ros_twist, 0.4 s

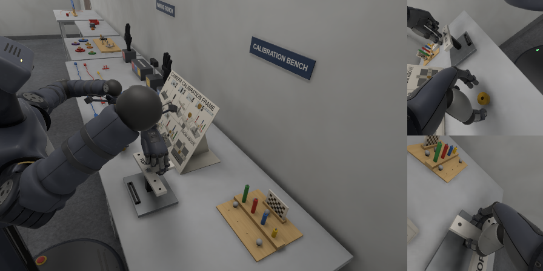R 420 -112 103, -3 0 -100, 3 -100 0, 27, tips 15 24 124, 24 66 125, 6 67 125, -10 42 57, -22 42 52. L 358 173 44, 0 0 -100, -2 100 0, 56, tips 15 -12 124, 24 -82 125, 6 -83 125, -10 -40 66, -21 -39 60. Base. Camera 191 -737 683, 44 70 -55, 87 -49 8

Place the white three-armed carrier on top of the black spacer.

right_twist: {linear: {x: -0.002, y: 0.002, z: -0.001}, angular: {x: 0.00, y: 0.00, z: 0.01}}
right_gripper: {position: 0.012}
right_thumb: {thumb_x: 0.000, thumb_y: 0.000, thumb_z: 0.000}
right_index: {index_x: 0.000, index_y: 0.000, index_z: 0.000}
right_middle: {middle_x: 0.000, middle_y: 0.000, middle_z: 0.000}
right_ring: {ring_x: 0.000, ring_y: 0.000, ring_z: 0.000}
right_little: {little_x: 0.000, little_y: 0.000, little_z: 0.000}
left_twist: {linear: {x: 0.001, y: 0.000, z: -0.013}, angular: {x: 0.00, y: 0.00, z: 0.00}}
left_gripper: {position: 0.048}
left_thumb: {thumb_x: 0.000, thumb_y: -0.018, thumb_z: 0.000}
left_index: {index_x: 0.000, index_y: 0.013, index_z: 0.000}
left_middle: {middle_x: 0.000, middle_y: 0.013, middle_z: 0.000}
left_ring: {ring_x: 0.000, ring_y: 0.000, ring_z: 0.000}
left_little: {little_x: 0.000, little_y: 0.000, little_z: 0.000}
cmd_vel: {linear: {x: 0.000, y: 0.000}, angular: {z: 0.000}}
